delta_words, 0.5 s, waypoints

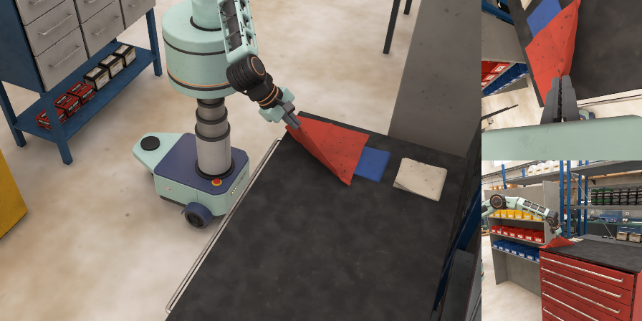R 152 917 1065, 63 77 -2, -54 42 -73, 2. Camera 2025, -1 70 72, 100 1 0

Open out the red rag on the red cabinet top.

R left 51 down 65 near 28 tipaway 2 ccw 7 tipright 5 close 2
